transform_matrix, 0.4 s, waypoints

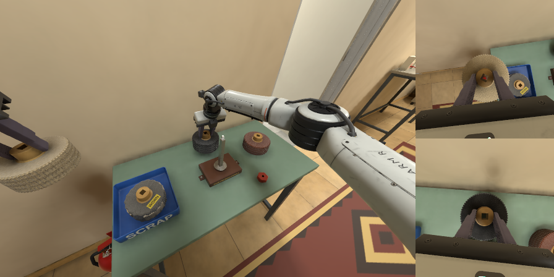R 697 -62 108, 35 10 -93, 27 -96 0, 45. L 429 384 322, 35 13 -93, 35 -94 0, 45. Base. Head -7 41. Camera 155 -10 552, 75 -9 -66, -12 -99 0
right matrix: 0.896 0.272 0.351 0.697 0.252 -0.962 0.101 -0.062 0.365 -0.002 -0.931 0.108; gripper: 0.045
left matrix: 0.870 0.350 0.348 0.429 0.326 -0.937 0.128 0.384 0.371 0.002 -0.929 0.322; gripper: 0.045
base: 0.000 0.000 0.000
head: -0.116 0.715

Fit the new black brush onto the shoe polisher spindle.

right matrix: 0.895 0.271 0.353 0.696 0.251 -0.962 0.103 -0.062 0.368 -0.003 -0.930 0.257; gripper: 0.035
left matrix: 0.869 0.350 0.349 0.428 0.326 -0.937 0.128 0.383 0.372 0.002 -0.928 0.324; gripper: 0.035
head: -0.119 0.715
